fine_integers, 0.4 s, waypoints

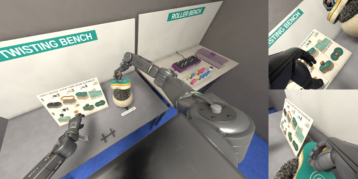R 608 -184 272, -45 37 -81, 85 45 -27, 4, tips 16 38 101, 18 54 103, 4 55 102, -11 61 100, -23 65 92. L 470 150 191, 43 -7 -90, -84 32 -43, 41, tips 12 -12 104, 20 -66 106, 5 -67 105, -8 -34 55, -18 -33 50. Base. Head -31 52. Camera 120 -38 789, 52 -32 -79, -52 -85 0
60803,-18438,27168,-13903,-21038,-865,356,1551,3844,10094,1808,5388,10321,425,5532,10233,-1065,6063,9998,-2277,6515,9171,46950,14994,19092,-16015,22770,-4427,4135,1236,-1234,10430,1974,-6588,10559,543,-6671,10532,-800,-3364,5533,-1769,-3260,5009,0,0,0,-5459,9071

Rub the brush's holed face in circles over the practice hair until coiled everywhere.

58915,-14171,27684,-13525,-21397,-437,10,1213,6026,8902,1798,5392,10325,427,4761,10050,-959,5468,9884,-2271,6501,9171,46886,14886,19144,-16011,22762,-4423,4154,1232,-1232,10426,1972,-6605,10560,491,-6685,10516,-802,-3368,5545,-1724,-3268,4947,-6,-4,-1,-5449,9070
